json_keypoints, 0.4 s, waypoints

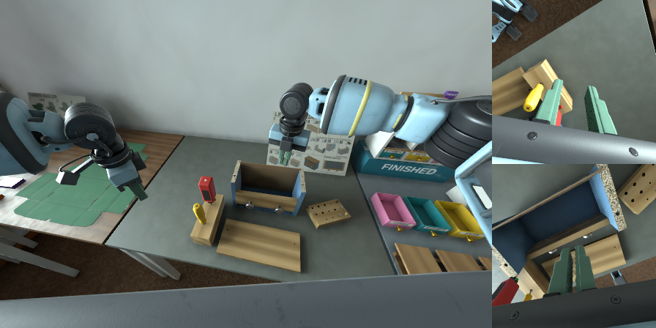R 521 -154 1040, 0 0 -100, -43 -90 0, 6. L 412 277 1048, 0 0 -100, 82 58 0, 30. Base. Head -3 45. Camera 123 -5 1424, 71 -4 -70, -5 -100 0
{"right": {"points": [521.1, -153.8, 1160.0, 527.1, -142.6, 1040.0, 515.8, -166.0, 1040.0]}, "left": {"points": [412.1, 276.2, 1168.2, 432.3, 291.1, 1048.2, 391.1, 261.9, 1048.2]}, "base": [0.0, 0.0, 0.000], "head": [-0.052, 0.778]}

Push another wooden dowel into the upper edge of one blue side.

{"right": {"points": [512.1, -278.6, 1082.1, 521.6, -260.1, 962.1, 503.5, -297.9, 962.1]}, "left": {"points": [412.0, 276.5, 1168.3, 432.3, 291.4, 1048.3, 391.1, 262.2, 1048.3]}, "base": [0.0, 0.1, 0.000]}
